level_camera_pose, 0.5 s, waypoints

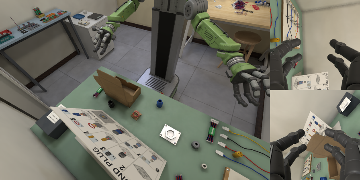R -224 371 572, -25 9 -96, -38 91 18, 40, tips 18 -28 147, 18 28 147, -18 28 147, -18 -27 147. L 396 398 236, -1 9 -100, -15 -98 -9, 58, tips 18 37 147, 18 -37 147, -18 -37 147, -18 37 147. Base. Camera 626, -6 80 60, 100 8 0
R444593393475509404462591518040t500500500i500500500m500500500r500500500 L599600309499509400485402491058t500500500i500500500m500500500r500500500 B500500500

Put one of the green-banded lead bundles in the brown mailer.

R442591388496524403421559518039t500500499 L590596309468518407441419504058
